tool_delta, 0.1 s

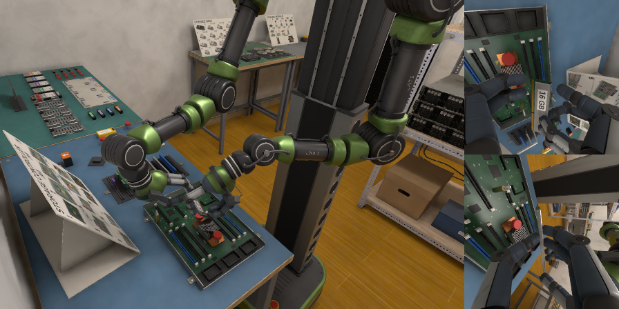R -87 555 597, 74 55 38, 49 -83 26, 1, tips 0 -10 145, 12 8 147, -12 8 146. L -40 569 536, -36 92 -16, -82 -39 -41, 42, tips 0 30 130, 12 -29 131, -12 -29 131. Base. Camera 702, 4 57 82, 100 -7 0

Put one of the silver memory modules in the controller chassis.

R500500500500500500499t500515492i500488495m500489495 L500500481500500500508t500504501i500497501m500496501 B500500500
